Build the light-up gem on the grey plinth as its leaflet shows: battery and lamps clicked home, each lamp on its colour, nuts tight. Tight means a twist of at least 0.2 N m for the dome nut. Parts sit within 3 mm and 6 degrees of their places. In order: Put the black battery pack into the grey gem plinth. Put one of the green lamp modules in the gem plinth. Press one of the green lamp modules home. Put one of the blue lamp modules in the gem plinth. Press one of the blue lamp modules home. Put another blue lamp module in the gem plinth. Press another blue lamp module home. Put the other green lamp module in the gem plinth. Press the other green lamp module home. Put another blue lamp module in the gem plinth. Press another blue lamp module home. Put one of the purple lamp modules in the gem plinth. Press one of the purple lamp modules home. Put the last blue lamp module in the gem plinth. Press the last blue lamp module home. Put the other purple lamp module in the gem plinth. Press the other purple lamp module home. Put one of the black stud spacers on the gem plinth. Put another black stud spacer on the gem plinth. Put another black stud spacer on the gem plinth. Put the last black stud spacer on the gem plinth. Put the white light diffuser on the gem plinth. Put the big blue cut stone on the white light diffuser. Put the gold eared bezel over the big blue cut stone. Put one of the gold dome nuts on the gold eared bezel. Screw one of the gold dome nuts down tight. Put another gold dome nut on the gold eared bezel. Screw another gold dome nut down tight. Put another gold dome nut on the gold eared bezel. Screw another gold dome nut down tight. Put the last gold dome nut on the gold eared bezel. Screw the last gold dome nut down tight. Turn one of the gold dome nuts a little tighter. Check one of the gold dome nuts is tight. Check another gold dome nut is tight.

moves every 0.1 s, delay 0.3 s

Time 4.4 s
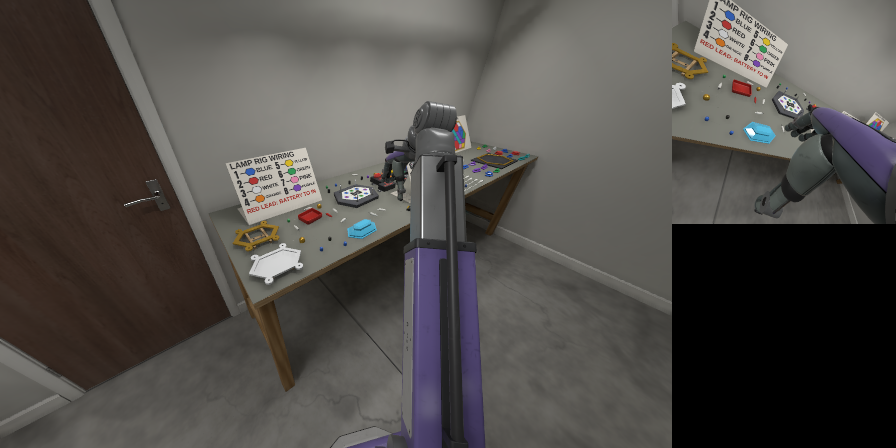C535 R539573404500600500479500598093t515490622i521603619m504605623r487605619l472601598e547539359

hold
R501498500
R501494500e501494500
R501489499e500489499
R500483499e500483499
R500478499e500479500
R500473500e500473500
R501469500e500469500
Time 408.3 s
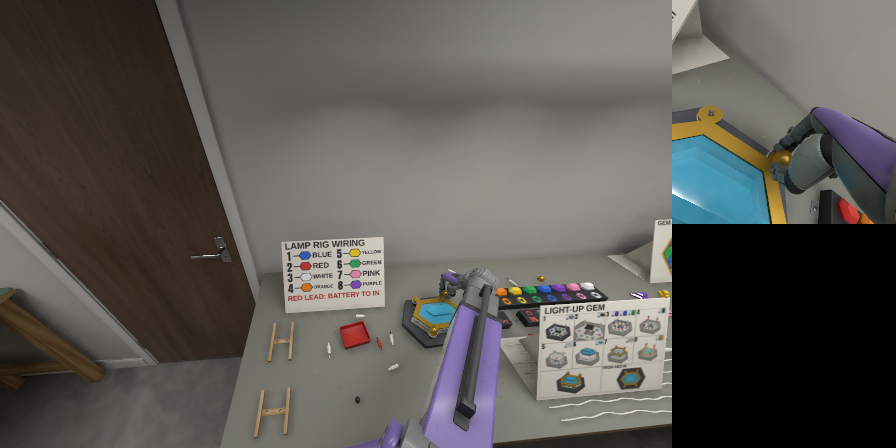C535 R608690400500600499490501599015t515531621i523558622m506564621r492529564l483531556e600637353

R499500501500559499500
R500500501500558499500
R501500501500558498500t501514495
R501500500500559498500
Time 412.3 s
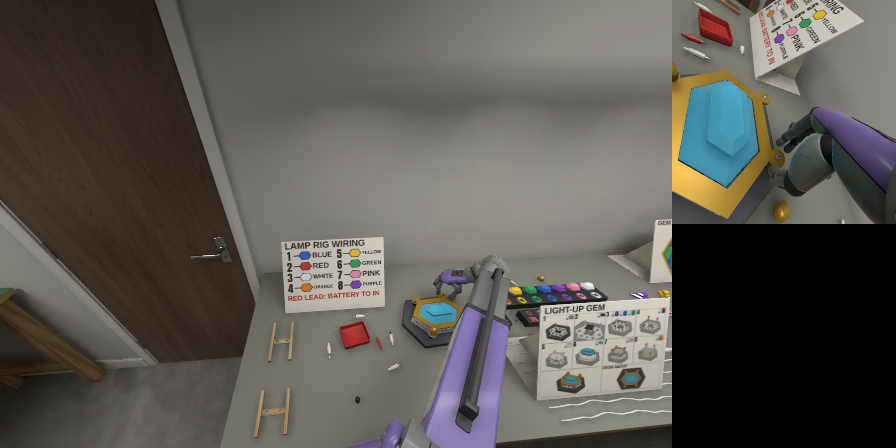C535 R609692401501600500411501546029t515526622i524570623m506569623r492530574l482531566e619639369

Rl500501502
Rr500500501l500500503
Rt500501500i500495499m500499500
Rt500505500i500492499m500496500
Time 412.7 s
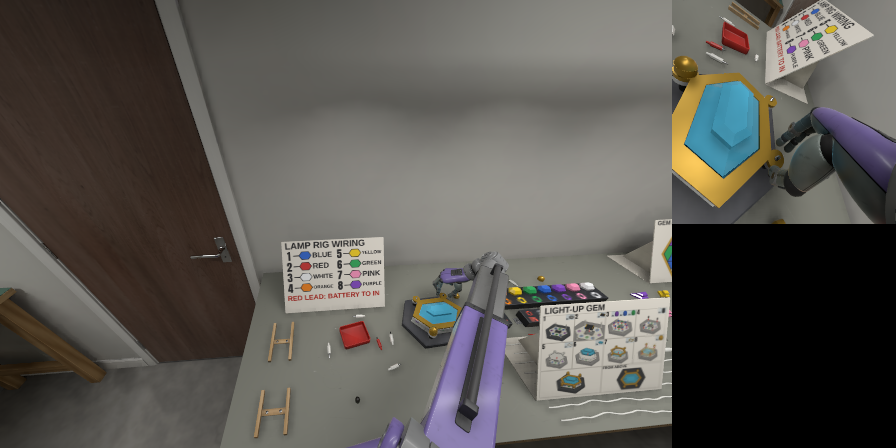C535 R609691401500600500408501539029t515526622i524570623m506570623r492531577l482532568e621638374

R500500499500501500500m500495500
Rt500505500m500495500
Rt500504500i500497500m500495500
R499499500500502500500t500504500m500495500
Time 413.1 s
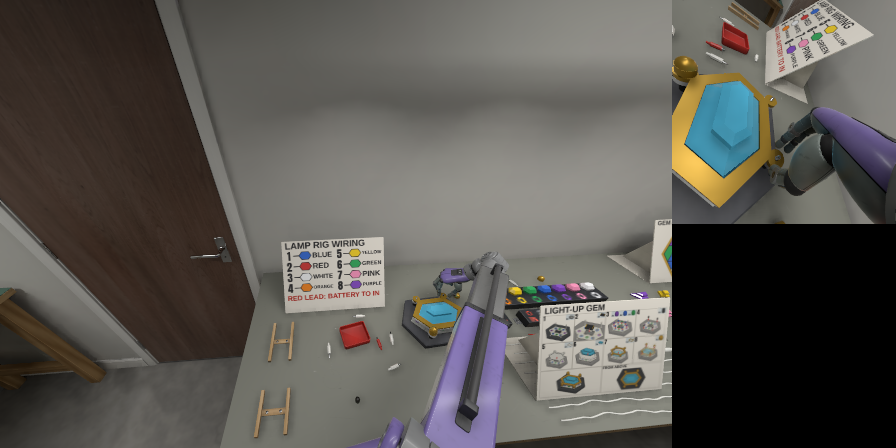C535 R609691401500600499408500540023t515528622i524564623m506567623r492531578l482532570e621638374

R499499500500505500500t500502499i500501500m500499499
R499499500500520500500t500507498i500498500m500497499r500500497l501500498
R500499499500539500500t500501500i500499500m500499500r499500500l500501500
R499499498501553500500t500502500i500498500m500499500r500500499
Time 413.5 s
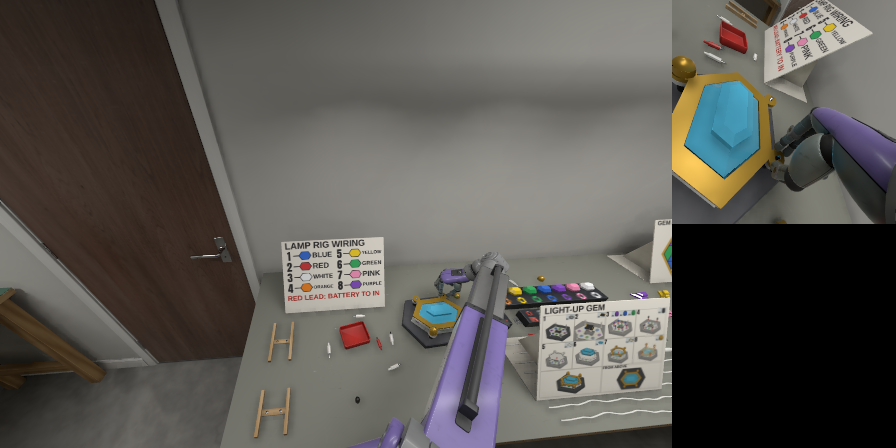C535 R609691401500600499409500542013t515533622i524561623m506561623r492531578l482532570e621639373

R499499499501558499500t500497501i501500500m500501501r500500501l500500502
R499499499501559499500t500499501i500501500m500500501
R499498500501558499500
R499499499501558499500
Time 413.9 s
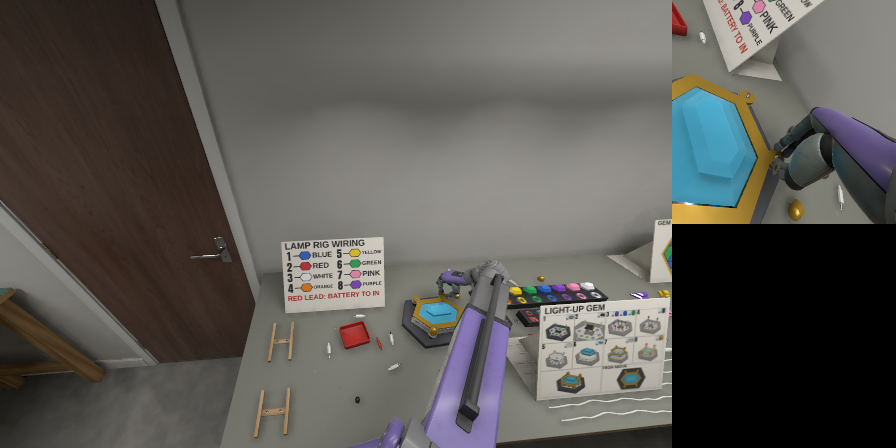C535 R609692401500600499442501581009t515536621i524560622m506560622r491531578l482533570e615638363

R499499499501557499500
R499499500501558499500
R499499500500557498500
R499499501500557498500
